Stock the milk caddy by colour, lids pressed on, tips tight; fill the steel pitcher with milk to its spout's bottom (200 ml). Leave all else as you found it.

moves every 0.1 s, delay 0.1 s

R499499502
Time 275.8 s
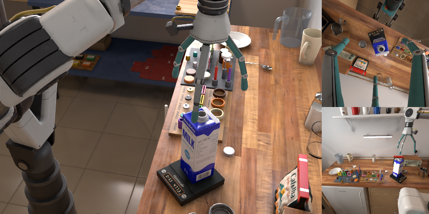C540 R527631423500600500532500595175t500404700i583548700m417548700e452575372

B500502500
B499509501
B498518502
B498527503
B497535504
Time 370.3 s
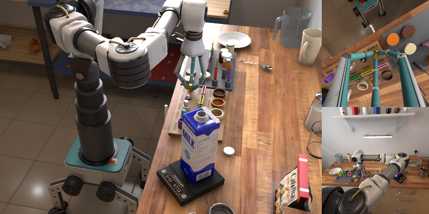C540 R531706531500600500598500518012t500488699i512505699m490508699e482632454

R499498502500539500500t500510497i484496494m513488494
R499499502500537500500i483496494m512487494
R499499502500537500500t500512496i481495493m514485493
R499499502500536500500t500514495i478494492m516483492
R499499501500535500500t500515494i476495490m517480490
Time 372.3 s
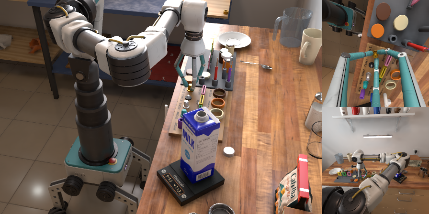C540 R531706531500600500590500457018t500485699i515504699m489510700e481630454

Ri503504500m495501500
Ri502504500m496499500
R499493502t500499501
R499484504500498500500i500502500m499499500
R502472513500491500500
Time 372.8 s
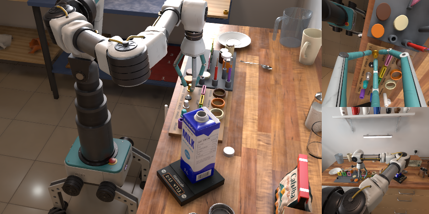C540 R531705531500600500590500457027t500480700i517509699m483510700e481630454

R505463527500480500500
R509464543500468500500
R512472557499457500500
R513483566499450500500
R514492570500446500500e543498552
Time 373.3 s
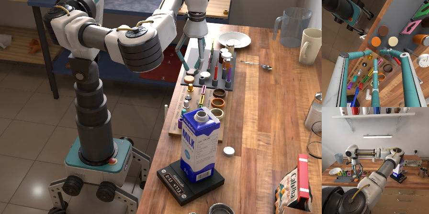C540 R535693547500600500600500499027t500480700i518510699m483510700e493624466

R514498572500445500500
R514501572501445500500
R514503572501445499500
R514504571501444499500
R514505571500444499500
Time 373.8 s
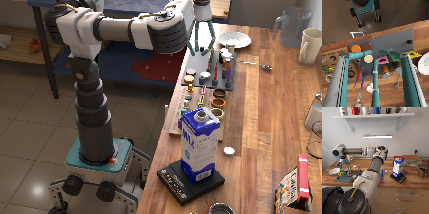C540 R541694575499600500573501568027t500480700i518510699m483510700e510626490

R515506571500444499500e524509565
R514511569500446500500e520512564
R513517566500449500500e516515562
R510522553500459500500e511517549
R506524536501472499500
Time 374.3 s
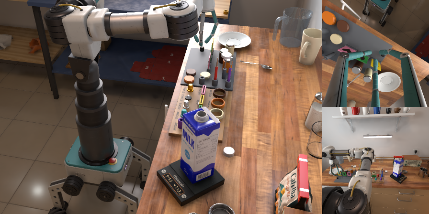C540 R548699601499600499510501599027t500480700i518510699m483510700e518631515

R503519519501485499500
R500512508
hold
hold
hold
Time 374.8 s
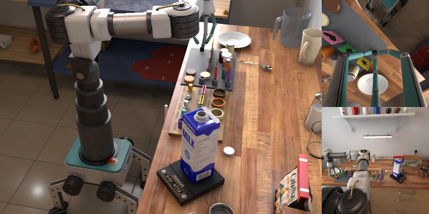C540 R549704606500600500497500600027t500480700i518510699m483510700e519634519

hold
hold
R500505501
R500512501
R500517501
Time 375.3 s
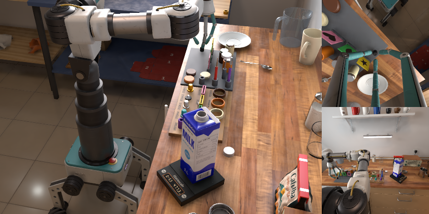C540 R549705606500600500497500600027t500480700i518510699m483510700e519635519

R500517500
R500512501
hold
hold
hold
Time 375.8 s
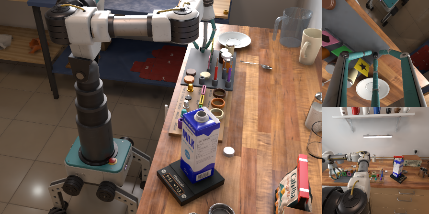C540 R549710606500600500497500600027t500480700i518510699m483510700e519638519

R499499501
hold
Rt500506500i496498500m505497500
hold
Rt500506500i496498500m505497500
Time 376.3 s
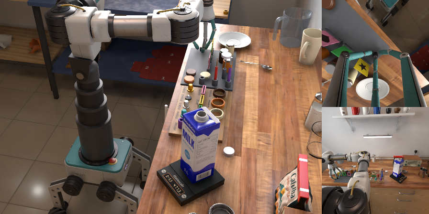C540 R549710606500600500497500600019t500485700i515508699m487508700e519638519

Rt500506500i496498500m505497500
Rt500506500i496498500m505497500
Rt500502499i499499500m502498499
Rt500505497i493496497m507494496
Rt500510496i488492495m513491494
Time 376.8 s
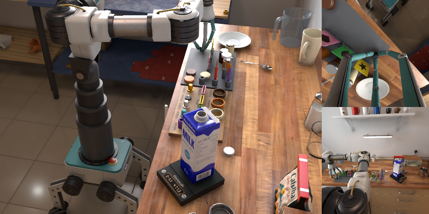C540 R549710606500600500497500600015t500487700i513508700m489507700e519638519

Rt500513495i485491493m516490493
Rt500512496i486491494m516491494
hold
hold
R498492497500496500500
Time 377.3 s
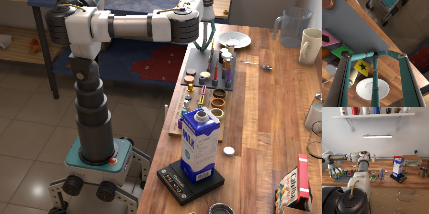C540 R549710606500600500497500600013t500488699i512507699m489507700e519638519

R497485490500491500500
R493479474500479500500
R490479459500468500500
R487482445500458500500e488493446
R486485438500452500500e484495440
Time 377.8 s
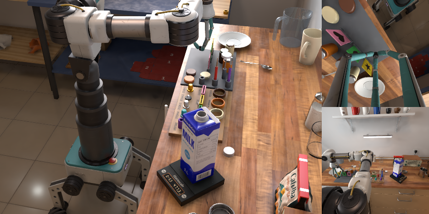C540 R547704595500600500468500595013t500488699i512507699m489507700e517635507

R484488435499449500500
R484490434499448500500
R484491434499447500500
R484491434499447500500
R484492434499447500500
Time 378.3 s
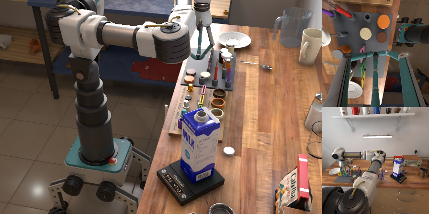C540 R540700568501600500414500551013t500488699i512507699m489507700e507636483

R484492434499447500500e462502443
R484492434499447501500
R484492434499447501500
R484493434499447501500
R484497434499448500500
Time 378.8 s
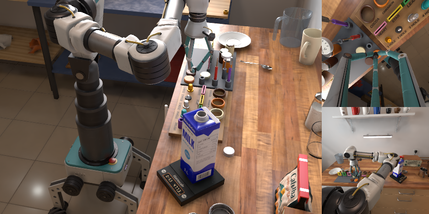C540 R534697542500600500402500481013t500488699i512507699m489507700e491637461

R485502436499449500500
R485508441499453500500
R489514457499465500500
R493517474499478500500
R497514489499489500500
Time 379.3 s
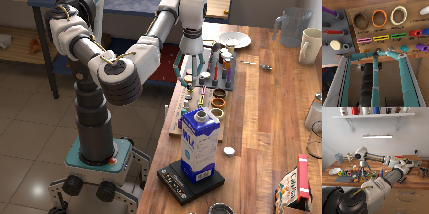C540 R528701520500600500428500431013t500488699i512507699m489507700e474642448

R499508497
hold
Ri485492494m516492493
hold
R499499501
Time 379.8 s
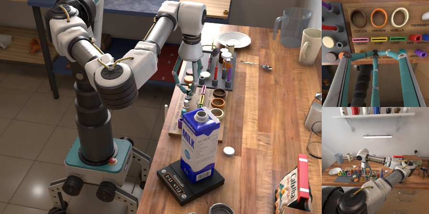C540 R528703519500600500430500428013t500488699i512507699m490507699e473643448

hold
hold
R499500502
R498502503
R498504503
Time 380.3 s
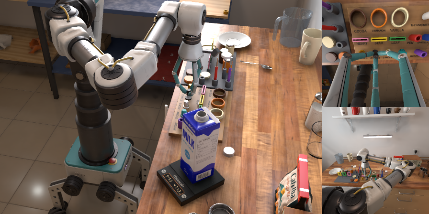C540 R528703519500600500430500428013t500488699i512507699m490507699e473644448

R498505503
R499506502
R499506501e496501497
R499507501
R499507501
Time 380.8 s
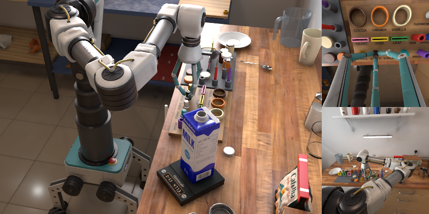C540 R528706519500600499430500428013t500488699i512507699m490507699e473644447

R499506501
R499499501
hold
hold
hold
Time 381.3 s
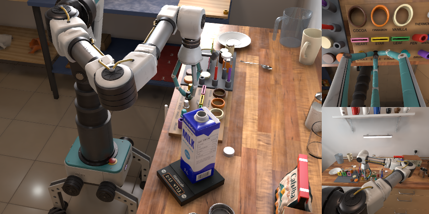C540 R528707520500600500430500428012t500488699i512507699m490506699e473644447

hold
hold
R499498501500523500500
R500498501501547500500t500511497m515493495
R500498500501567500500
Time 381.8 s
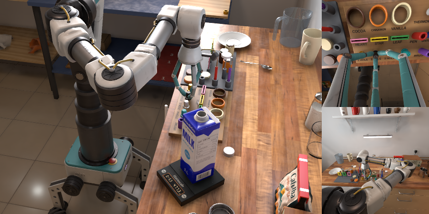C540 R528707520500600500418500442012t500488699i512507699m490507699e473645447

R500498500500575500500e497498498
R499498500500577500500
R499498501500578500500
R499498500500579500500e497497498
R499498500500579500500
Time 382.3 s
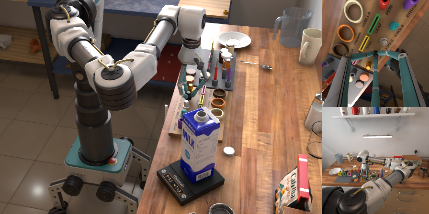C540 R528707519500600500409500542013t500488700i512506699m490507699e472644447

R499498501500579500500
R499499501500578500500
R498498501500578500500m515491494e498498499
R498498501500578500500
R498498501500579500500e497495499
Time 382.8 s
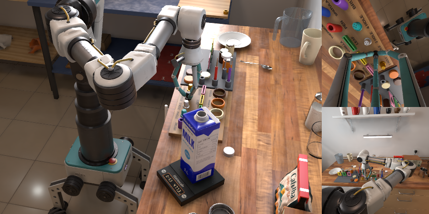C540 R528707519500600500493500600013t500488700i512507699m490507699e472643447

R498498501500579500500
R498498501500578500500
R498498502500578500500
R499498502500578500500i484493494m515490494e498497498
R499498502500579500500
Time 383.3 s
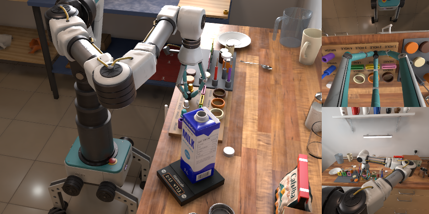C540 R528707519500600500584500554013t500489699i512507699m490508700e472642447

R499498502500579500500
R499498502500579500500e497497498
R499498502500578500500
R499498502500578499500
R499498502500578499500e497498498
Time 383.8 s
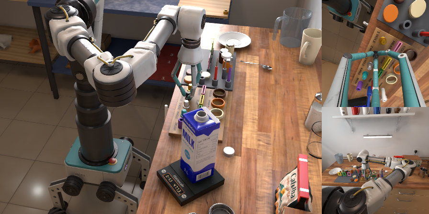C540 R528707519500600500587500451012t500489700i512507699m490507700e472641447

R499498502500579500500
R499498502500579500500
R499498502500575500500e497497498
R499498501500555500500
hold
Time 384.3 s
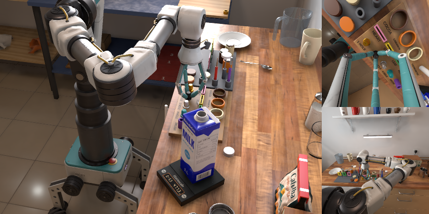C540 R528707519500600500505500400012t500488700i512507699m490507700e472640447

hold
Ri484494494m514490494
hold
hold
R499498501500499500500t500506498i492497497m507495497
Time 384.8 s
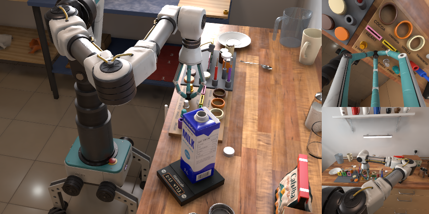C540 R528707519500600500494500400012t500488700i512507699m490507700e472640447

R499497501500497500500t500501500i500499500m500501500
R499497501500494500500t500499500i501500500m499501500
R499497501500490500500t500498500i501501500m499501500
R499498501500475499500i501501500m499501500
R499499501500459499500t500498500i502501500m498501500
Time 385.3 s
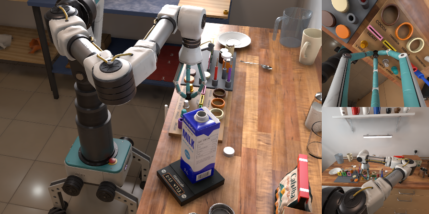C540 R528706519500600500505500400017t500486700i514508699m488508700e472640447

R499500501500443500500t500495500i504502500m496502500e498502499
R499500501499433500500i502501500
R500499501499427500500
R500498501500425500500
R500498501500424500500e498502499
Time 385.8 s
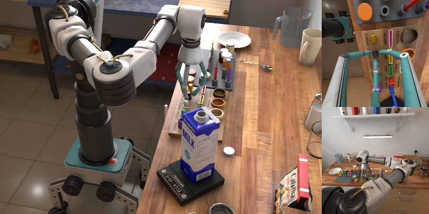C540 R528706519500600500580500440026t500481700i517510699m484510700e472641447

R500498501500424500500
R499498501500424500500
R499498502500423500500
R499499501500423500500e498502499
R499499501500423500500
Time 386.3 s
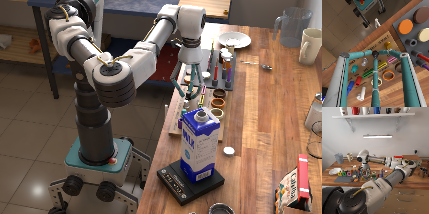C540 R528706519500600500592500539026t500481700i517509699m484510700e472642447

R499499501500424500500
R499499501500424500500
R499499502499424500500
R500499502500424499500e499502500
R500498502500424499500
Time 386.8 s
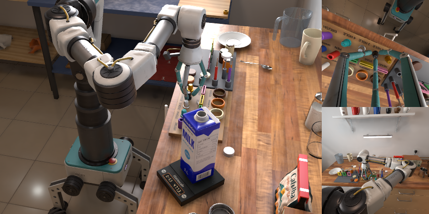C540 R528706519500600500512500599026t500481700i517509699m484510700e473643447

R499499501500424500500
R499499501500423500500
R499499501499423500500e498502498
R499499501500423500500
R499498501500428500500
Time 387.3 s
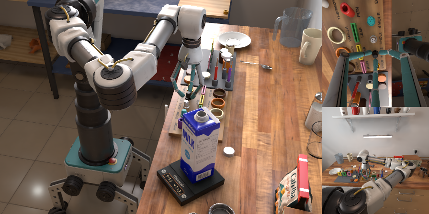C540 R528706519500600500420500560026t500481700i517509699m484510700e473643447

R499499501500447500500
hold
hold
hold
hold
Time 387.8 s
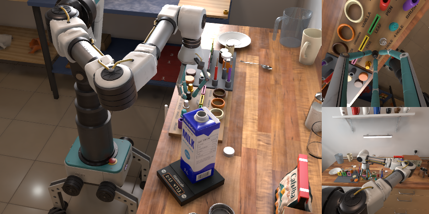C540 R528706519500600500402500518026t500481700i517509699m484510700e473644447

hold
R499498502500501500500t500506499i496498500m505497499
R499498502500506500500
R499498501500524500500t500506500i496498500m504497500
R499499501500545500500t500499500i496498500m503497500e497497499
